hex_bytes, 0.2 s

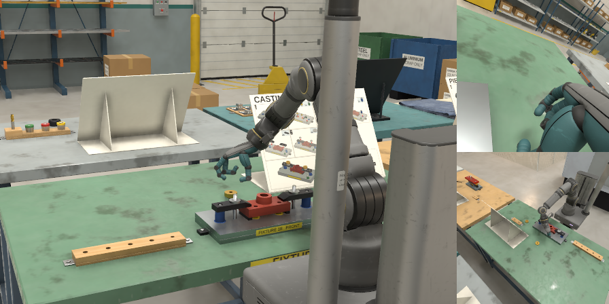R 21 495 1436, -8 97 -24, -96 0 29, 22, tips 13 15 91, 13 63 91, 5 36 62. Base. Camera 578, 1 28 96, 100 -2 0

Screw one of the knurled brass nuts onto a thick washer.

5D58CF8037FB6AE824B8B800800800800800800800800800800800800
